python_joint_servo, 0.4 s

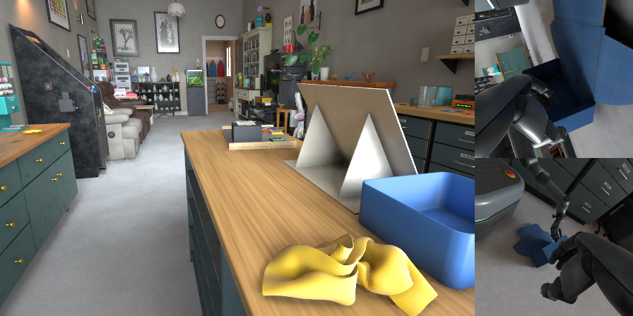R joints 50 97 -53 120 130 -59 -62, 460 -262 338, 1 1 -100, 7 100 1, 37, tips 17 20 124, 26 73 124, 6 73 125, -15 73 121. L joints 2 26 -14 94 86 -55 -148, 553 135 101, 80 -38 -46, 46 89 6, 41, tips 17 -18 123, 26 -75 124, 6 -76 124, -15 -76 121. Torso joints 14. Base. Camera 2341 -555 1096, -96 -4 -27, -4 100 -1
right.servo_j([0.868, 1.700, -0.916, 2.087, 2.266, -1.027, -1.078])
right.gripper.move(0.037)
right.move_thumb(0.017, 0.020, 0.124)
right.move_index(0.026, 0.073, 0.124)
right.move_middle(0.006, 0.073, 0.125)
right.move_ring(-0.015, 0.073, 0.121)
left.servo_j([0.041, 0.449, -0.238, 1.635, 1.510, -0.966, -2.589])
left.gripper.move(0.041)
left.move_thumb(0.017, -0.018, 0.123)
left.move_index(0.026, -0.075, 0.124)
left.move_middle(0.006, -0.076, 0.124)
left.move_ring(-0.015, -0.076, 0.121)
torso.move(0.014)
base.move(0.000, 0.000, 0.000)

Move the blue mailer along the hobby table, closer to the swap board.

right.move_middle(0.006, 0.074, 0.125)
left.servo_j([0.146, 0.398, -0.260, 1.477, 1.513, -0.952, -2.639])
left.move_index(0.026, -0.076, 0.124)
